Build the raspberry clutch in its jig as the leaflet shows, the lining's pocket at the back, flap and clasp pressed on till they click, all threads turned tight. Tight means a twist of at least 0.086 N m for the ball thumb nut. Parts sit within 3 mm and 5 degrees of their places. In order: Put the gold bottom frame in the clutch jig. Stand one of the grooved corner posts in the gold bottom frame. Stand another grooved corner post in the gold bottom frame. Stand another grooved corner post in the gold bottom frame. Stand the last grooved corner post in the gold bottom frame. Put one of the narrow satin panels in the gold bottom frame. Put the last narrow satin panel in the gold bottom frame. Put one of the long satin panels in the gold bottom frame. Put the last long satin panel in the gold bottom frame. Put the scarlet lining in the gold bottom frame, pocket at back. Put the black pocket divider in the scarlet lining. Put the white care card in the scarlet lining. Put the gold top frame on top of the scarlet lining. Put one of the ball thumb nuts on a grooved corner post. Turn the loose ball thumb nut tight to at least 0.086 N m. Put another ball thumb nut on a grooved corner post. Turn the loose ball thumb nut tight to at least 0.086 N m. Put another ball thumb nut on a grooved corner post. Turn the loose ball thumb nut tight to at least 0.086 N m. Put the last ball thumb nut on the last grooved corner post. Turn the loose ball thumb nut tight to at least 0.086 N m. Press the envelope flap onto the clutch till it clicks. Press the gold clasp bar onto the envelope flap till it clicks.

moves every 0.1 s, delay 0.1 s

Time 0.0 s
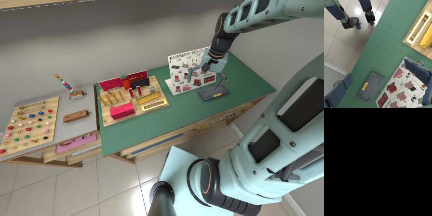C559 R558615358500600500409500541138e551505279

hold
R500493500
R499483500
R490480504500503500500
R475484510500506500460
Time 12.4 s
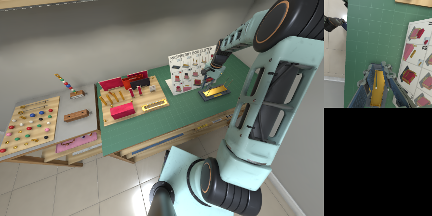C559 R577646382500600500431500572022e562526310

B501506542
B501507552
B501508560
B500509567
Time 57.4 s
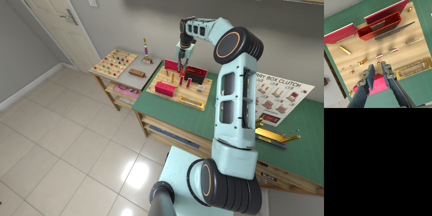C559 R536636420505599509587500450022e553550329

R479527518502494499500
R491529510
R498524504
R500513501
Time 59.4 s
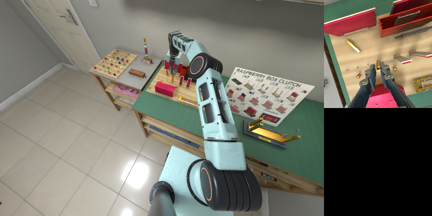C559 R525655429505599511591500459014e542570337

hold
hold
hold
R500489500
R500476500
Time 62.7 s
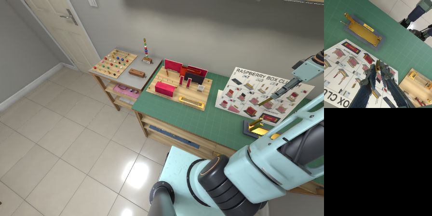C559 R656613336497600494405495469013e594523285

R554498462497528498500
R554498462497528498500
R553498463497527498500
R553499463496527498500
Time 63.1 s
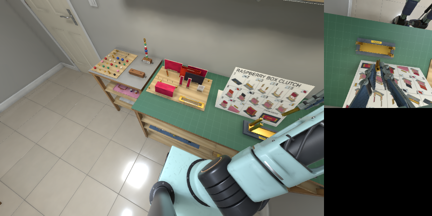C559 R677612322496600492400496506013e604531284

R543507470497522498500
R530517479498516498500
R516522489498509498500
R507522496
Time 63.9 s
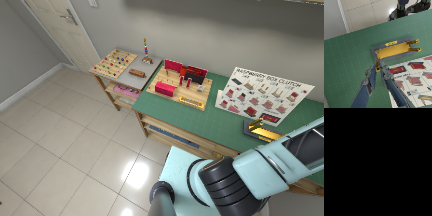C559 R697621308495599488409500541013e618550283

hold
R500502500
R500504500
R500506500
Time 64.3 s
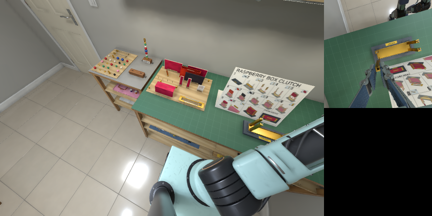C559 R697622308495599488409500541013e618550283

R499506500
R499506500
R500504500
hold
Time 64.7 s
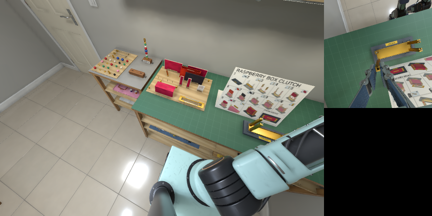C559 R697624308495599488409500541013e618550283

R500501500
hold
hold
R500509500
R500520500
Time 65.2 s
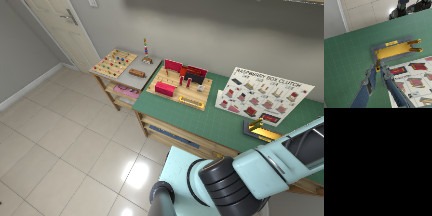C559 R697625308495599488409500541013e618550283

R501527500
R501529500
R501530500
R500531500
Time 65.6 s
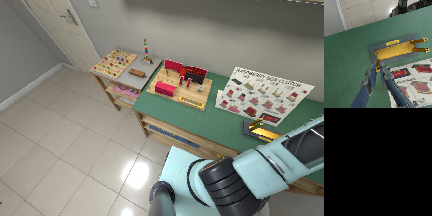C559 R697637307495599488409500541013e620554284

R500530500
R500529500
R500521500
R500513500
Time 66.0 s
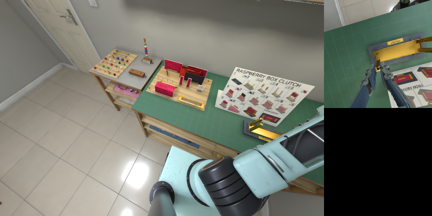C559 R697649307495599488409500541013e621557285

R500506500
hold
hold
R500501500500500500510
R500501500500500500509
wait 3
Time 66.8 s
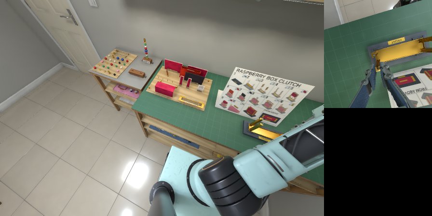C559 R697652307495599488409500541013e621558285

hold
hold
hold
R501494500
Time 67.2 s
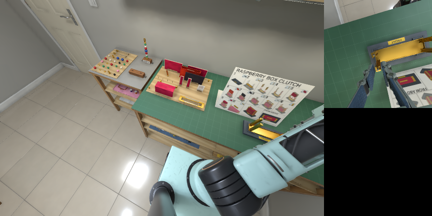C559 R697652307495599488409500541022e621558285

R501484500
R498469501
R493454504
R482452513501497500500
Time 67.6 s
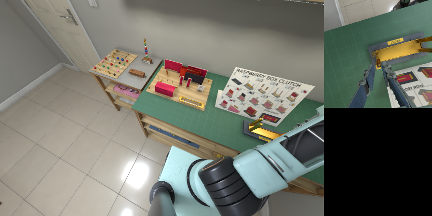C559 R696643308495599488409500541022e619552284

R468460524501490501500
R456474532501486502500
R451485536501485502500
R450491537502485502495
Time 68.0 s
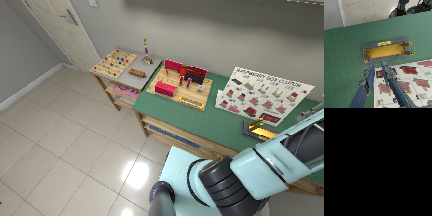C559 R684628317496599490404499529022e610539286

R448492538502484501500
R448492538502485501500
R448492539502485502500
R449493538501485502500
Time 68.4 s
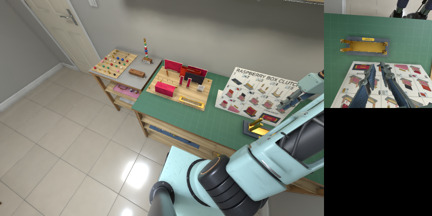C559 R659624335497600492400497504017e594526289

R450493537501485501500
R448492539502485501500
R448492538502485501500
R448492538502485501500
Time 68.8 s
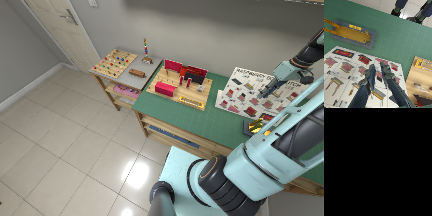C559 R636621352498600493402496481017e584521293

R450493538501485501500
R449493538501485501500
R448493538502485501500
R449492538502485501500
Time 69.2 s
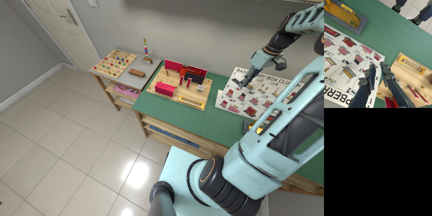C559 R617618366498600494408496461017e578521296

R449492538502485501500
R448493539502485500500
R450492538504485499500
R449492538506485499500
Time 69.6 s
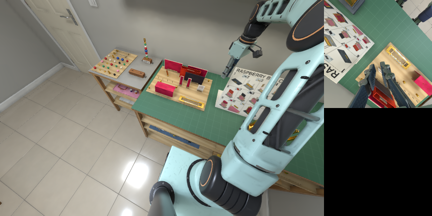C559 R594615383499600496419497442017e571523303

R450493538507485499500
R449492539507485499500
R449492538507485499500
R450493538507485499500
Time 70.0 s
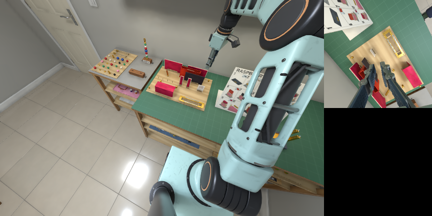C559 R572611400501600505435505425017e563526309

R448494539508485499500
R453506536506486499500
R461525530504488499500
R473541521499492500500
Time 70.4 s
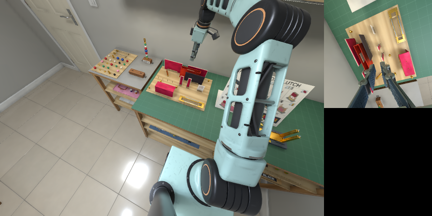C559 R550610416500599515453513413017e555533318

R487548510491497500500
R498552502486499500500
R501556500491500500500
R500555500
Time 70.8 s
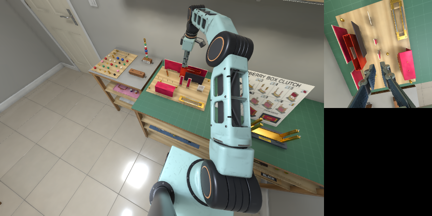C559 R543629421500600503460503409017e550554331

R500542499
R501528500
R501513500500500500500
hold
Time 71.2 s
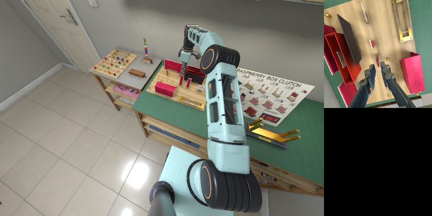C559 R543648421500600501459501409017e550561334

hold
hold
hold
R500506501
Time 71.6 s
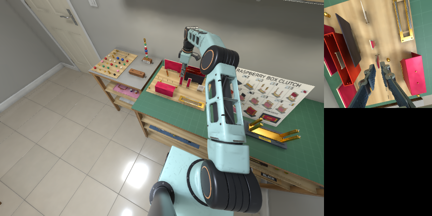C559 R543649421500600500460500409017e550562334

R499512502
R499514501
R500512500
hold
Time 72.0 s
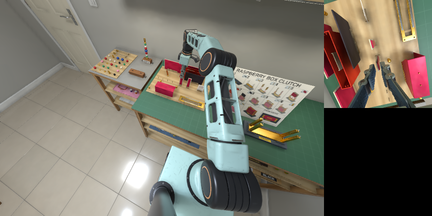C559 R543654421500600500460500409017e550564335

R500502500
hold
hold
R500500500500499500483
hold
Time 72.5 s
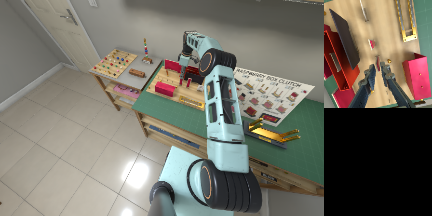C559 R543655421500600500460500409017e550565335

R500500500500500500500
hold
hold
hold
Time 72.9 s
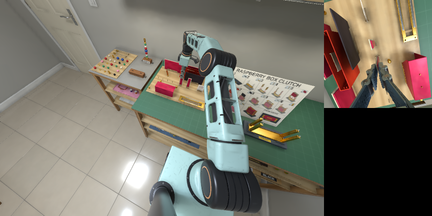C559 R543655421500600500460500408006e550565335

hold
hold
R500490500
R500477500
R500460500
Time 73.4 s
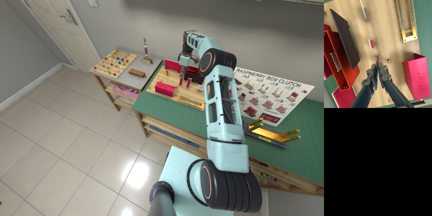C559 R543653421500600500460500408005e550564335

R501449498500500500500
R507443493504502500500
R516446485507504500500
R530460472504511500500
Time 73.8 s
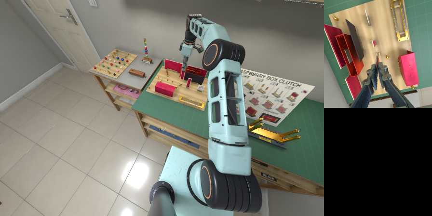C559 R544633420500600503459503409005e551552330

R540478463498518501500
R546490459494521502500
R547494457493520501500
R547497456495520500500
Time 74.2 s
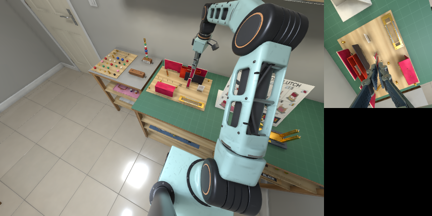C559 R559621406500600505439504421005e559532317

R546497457498520500500
R547496457499520500500
R546495457499519501500
R547496458499519500500
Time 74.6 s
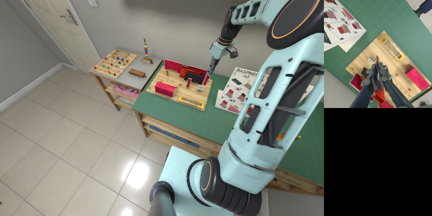C559 R580619388500600501419501442005e565521304

R547496458499519500500
R546496458499519500500
R545496458500519500500
R546496457500519500500
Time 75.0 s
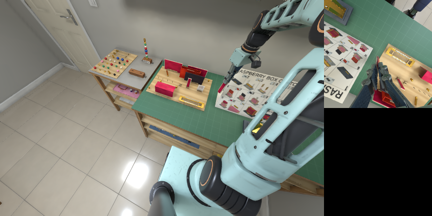C559 R600617369500600501405500468005e569515292

R546496458499519500500
R546496458499519500500
R546496459500519500500
R547496457500519499500
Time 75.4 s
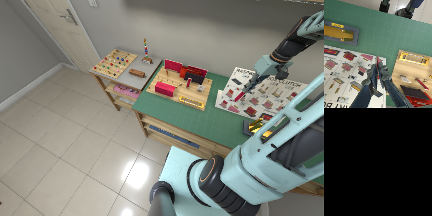C559 R620616350500600501400500496005e572512284

R546496457499519499500
R546495458499519500500
R545497460500519500500
R535508468500515500500
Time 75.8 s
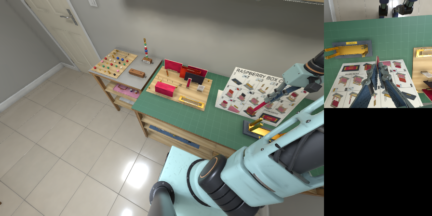C559 R641614332500600501403500525005e577511279

R523519479500510499500
R511522491
R503520497
R500512500
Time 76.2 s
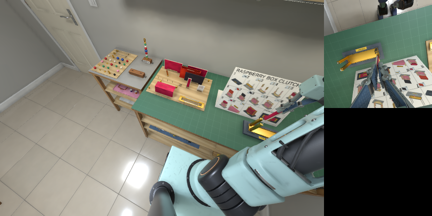C559 R652621322501600501409500540005e583514279

R499503501500500500500
hold
R500500500
hold
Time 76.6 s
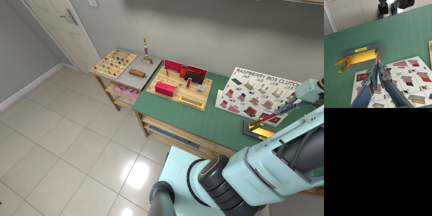C559 R652623322501600501409501541005e584514279

R500503500
R500505500
R500506500
R500506500
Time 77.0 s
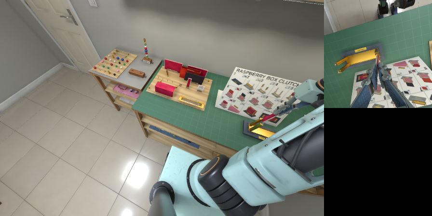C559 R652624322501600501409501540005e584515279

R500505500
R500505500
R500506500
R500506500
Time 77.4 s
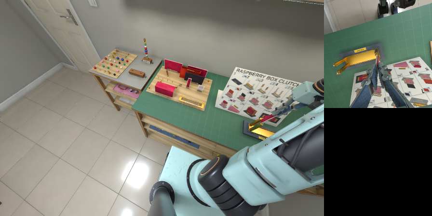C559 R652627322501600501409500540005e585515280

R500505500
R500504500
R500503500
hold
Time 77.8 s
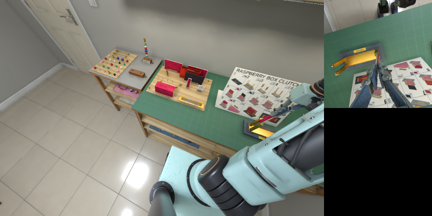C559 R652629322501600501409500540005e586516280

hold
R500508500
R500517500
R501524500
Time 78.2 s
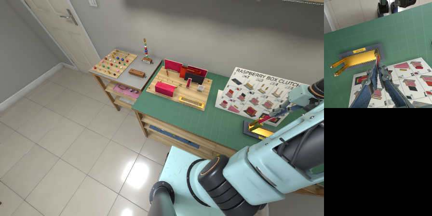C559 R652631322501600501409500540005e586516281

R500527499
R500527499
R501525500
R500519500
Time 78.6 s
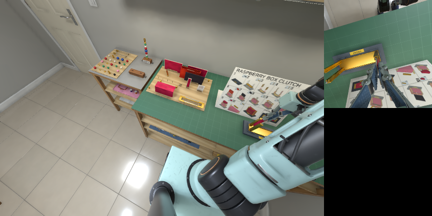C559 R652644322501600501409500540005e591521284

R500512500
hold
R500501500
hold
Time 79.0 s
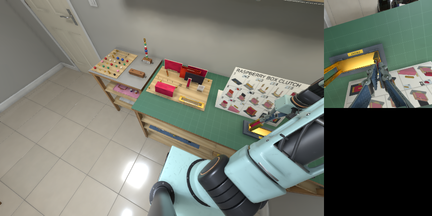C559 R652647322501600501409500540005e592522285

hold
R500500500500500500510
hold
hold
hold
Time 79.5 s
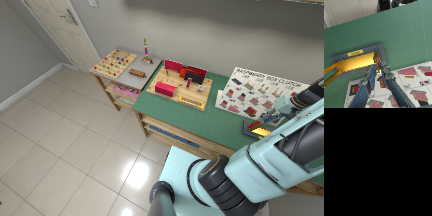C559 R652647322501600501409500540016e592522285

R500494500
R500485500
R496472504500499500500
R488462511500496500500
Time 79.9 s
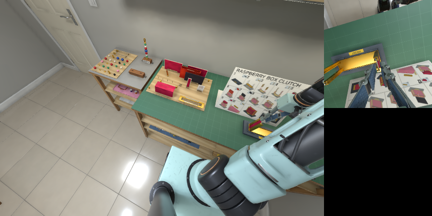C559 R652643322501600501409500540016e591521284

R477464523500490500500
R465478535499483500500
R458494541499479500500
R456500544499478500500
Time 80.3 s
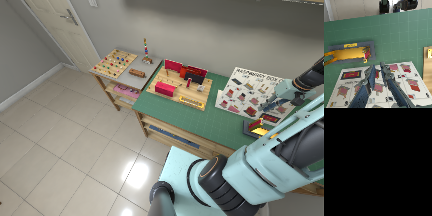C559 R641630333501600501403501523016e583515283

R454501545500477500500
R456502544500478500500
R455503545500478500500
R456503544500479500500
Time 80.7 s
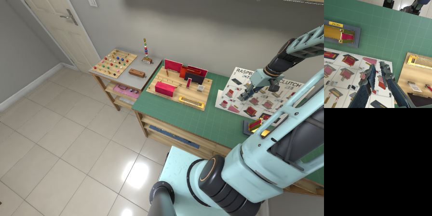C559 R621631352502600500401502489016e577516289

R456502544500479500500
R456502544500479501500
R456502544500479501500
R455502544500479500500
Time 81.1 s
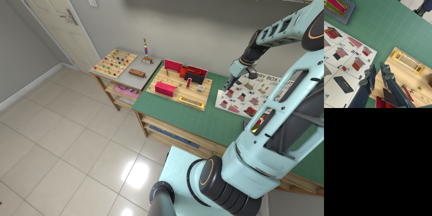C559 R599632374501600500411501455016e572521300

R455502544500479500500
R455502544500478500500
R456503545501478500500
R457502544501479500500
